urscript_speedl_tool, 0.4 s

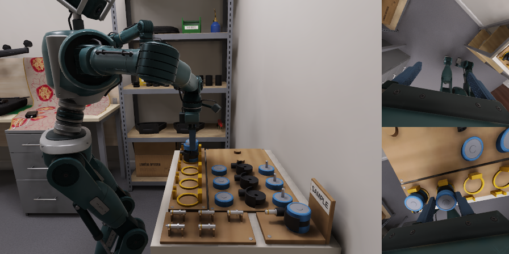R 1 313 874, -1 100 1, -3 0 -100, 49. L -216 86 1326, 0 100 0, 39 0 -92, 110. Base. Camera 387, -1 28 96, 100 2 0

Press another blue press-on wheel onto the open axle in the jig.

speedl(in_tool([0.003, -0.003, 0.013, 0.00, 0.00, 0.00]), a=5) # right
rq_move(170) # right
speedl(in_tool([0.000, 0.000, 0.000, 0.00, 0.00, 0.00]), a=5) # left
rq_move(0) # left
set_base([0.000, 0.000, 0.000])
